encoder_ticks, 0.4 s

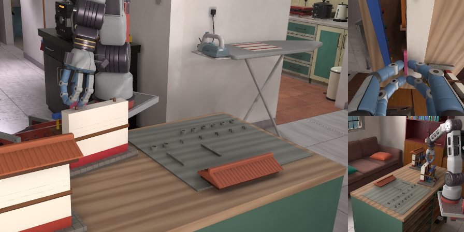R joints 65 11 115 -15 43 -35, 456 -474 212, -7 -26 -96, 94 -34 2, 5, tips 19 -11 146, 18 10 147, -18 7 146, -18 -7 146. Torso joints 398. Base. Camera 1217 -1428 603, -39 86 -34, 90 43 5
2791,2179,3355,1878,2534,1649,5,19,-11,146,18,10,147,-18,7,146,-18,-7,146,398,0,0,2048

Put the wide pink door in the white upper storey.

2790,2171,3345,1882,2552,1644,16,19,-17,147,18,18,147,-18,16,146,-18,-16,146,398,0,0,2048
